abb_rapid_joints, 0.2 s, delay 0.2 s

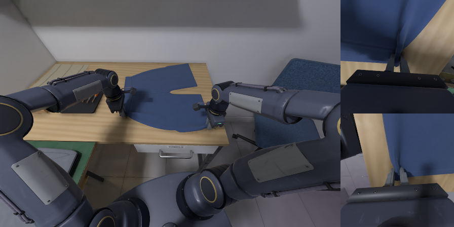R joints 0 -4 -9 124 -24 59 -76, 307 -304 814, 1 0 -100, 98 -20 1, 14. L joints -10 38 14 83 -29 70 -68, 511 94 815, 1 -1 -100, -98 21 -1, 13. Torso joints 330. Base. Head -17 52. Camera 43 -23 1337, 59 -18 -79, -30 -96 0
T_ROB_R: MoveAbsJ [0.4,-4.0,-9.0,123.7,-23.8,58.6,-75.8], vmax, fine, tool0;
T_ROB_R: g_MoveTo 13.7;
T_ROB_L: MoveAbsJ [-9.6,37.9,14.2,83.1,-29.0,69.6,-68.0], vmax, fine, tool0;
T_ROB_L: g_MoveTo 13.5;
Set_torso [330.1];
Set_base [0.0,0.0,0.0];
Set_head [-17.2,51.7];

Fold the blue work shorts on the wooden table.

T_ROB_R: MoveAbsJ [0.5,-3.5,-9.1,123.8,-24.1,58.3,-75.5], vmax, fine, tool0;
T_ROB_R: g_MoveTo 7.7;
T_ROB_L: MoveAbsJ [-9.8,38.3,13.9,83.1,-29.3,69.9,-67.8], vmax, fine, tool0;
T_ROB_L: g_MoveTo 8.5;
Set_base [0.1,0.0,0.0];
